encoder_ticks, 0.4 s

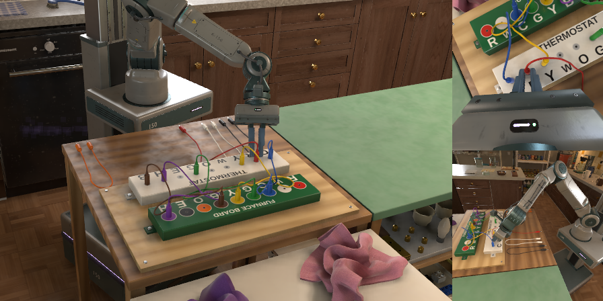R joints -135 -46 -121 97 -83 57 91, 678 -142 59, 42 -39 -82, -69 -73 0, 11. Torso joints 412. Base. Camera 1477 -1138 770, -59 65 -49, 72 69 5
517,1530,674,3153,1099,2701,3083,11,412,0,0,2048

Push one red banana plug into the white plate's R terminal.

515,1529,673,3152,1099,2703,3084,22,412,0,0,2048
